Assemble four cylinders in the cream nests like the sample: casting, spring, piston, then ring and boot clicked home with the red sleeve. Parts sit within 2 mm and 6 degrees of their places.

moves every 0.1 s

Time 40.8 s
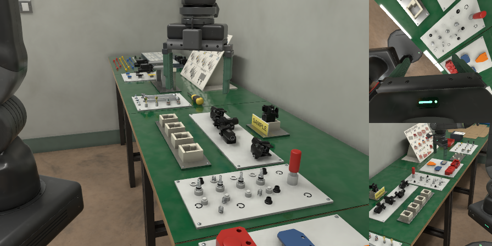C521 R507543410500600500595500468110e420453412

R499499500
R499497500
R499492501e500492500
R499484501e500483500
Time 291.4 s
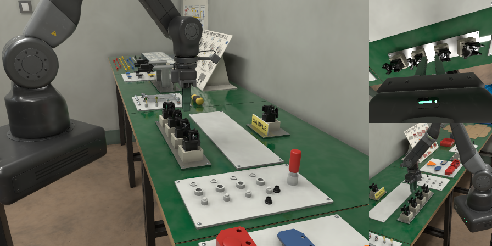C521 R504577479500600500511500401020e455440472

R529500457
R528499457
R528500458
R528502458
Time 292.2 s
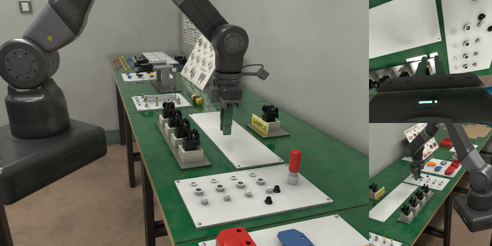C521 R529582442500600501511501401020e474449453

R527512460
R527512459
R528512459
R527512460
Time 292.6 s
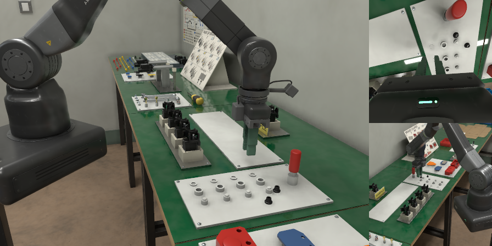C521 R542587424500600501511501401020e484458443

R526512462
R524511465
R518508473
R511504483
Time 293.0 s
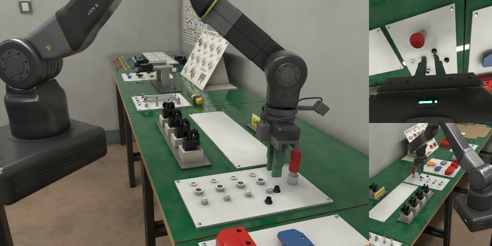C521 R552592408500600501511501401020e491468434

R504501493
R501500498
hold
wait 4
R498499501
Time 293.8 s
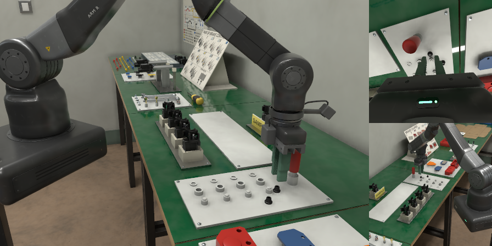C521 R554593406500600500511500401020e492469433

hold
R499499501
hold
hold
R499507500
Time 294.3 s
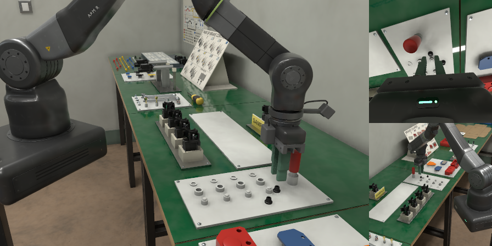C521 R553593407500600500511500401020e492469433

R499515500
R499516500
R499512500
R499507500
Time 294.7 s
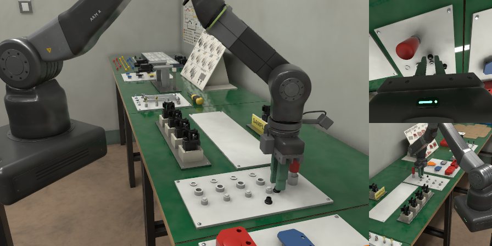C521 R553599407500600500511500401020e495473432

hold
hold
R499498501500500500487
hold
hold
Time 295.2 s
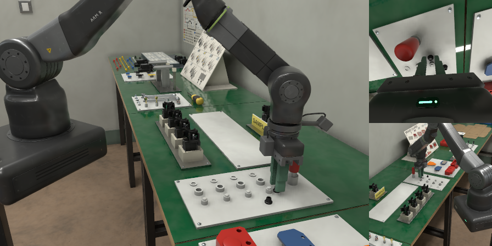C521 R553600407500600500511500401020e495473432

hold
hold
hold
R499500500500500500496
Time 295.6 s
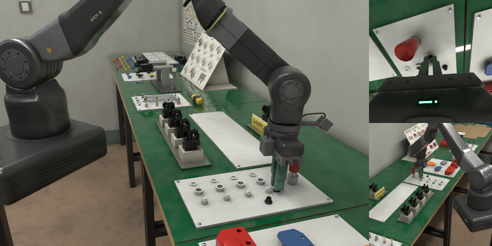C521 R553600407500600500511500401009e495473432

hold
hold
R499490500
R499478500
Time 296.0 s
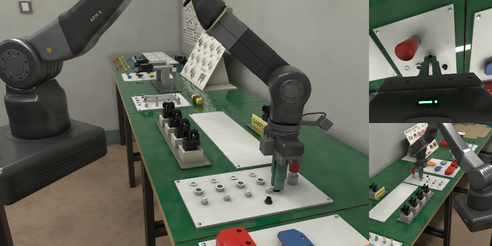C521 R553598407500600500511500401007e494472432

R498465500
R496457503
R489458513
R480467524
